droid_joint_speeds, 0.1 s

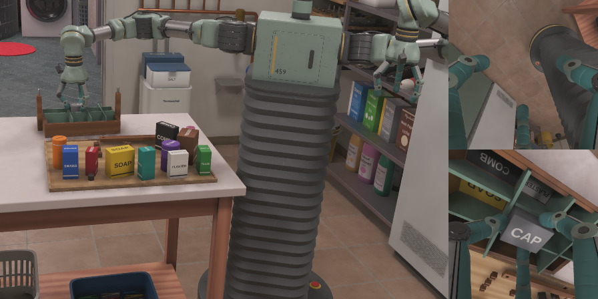R joints 96 118 -103 76 -121 102 -12, 82 -750 962, -1 4 -100, -48 88 4, 46, tips 0 -30 146, 27 16 148, -27 16 148. L joints 112 58 -79 119 -118 141 -58, 369 286 1214, 0 0 -100, 34 -94 0, 92, tips 0 53 146, 47 -27 147, -46 -27 147. Torso joints 434. Base. Camera 2045 -20 1648, -93 -9 -37, -13 99 8

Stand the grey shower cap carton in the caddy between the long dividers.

[0.00, 0.00, 0.00, 0.00, 0.01, -0.01, 0.00, 0.78, 0.000, 0.000, 0.000, 0.000, 0.000, 0.000, 0.000, 0.000, 0.000, 0.00, 0.00, 0.00, 0.00, 0.00, 0.00, 0.00, 0.36, 0.000, 0.000, 0.000, 0.000, 0.000, 0.000, 0.000, 0.000, 0.000, 0.001, 0.000, 0.000, 0.00]
